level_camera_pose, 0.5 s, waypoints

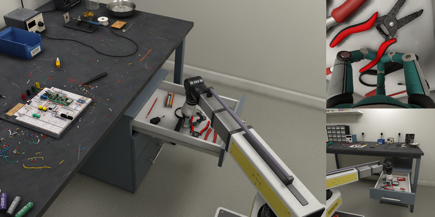R 156 1098 1172, 0 100 1, -100 0 -7, 7, tips 0 -19 132, 5 4 131, -8 5 130. Camera 1106, 2 65 76, 100 -2 0
R539775543500600501400500493007t500500500i500500500m500500500

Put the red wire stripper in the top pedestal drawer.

R539777543500600501400500493000t500513490i495490494m503490494
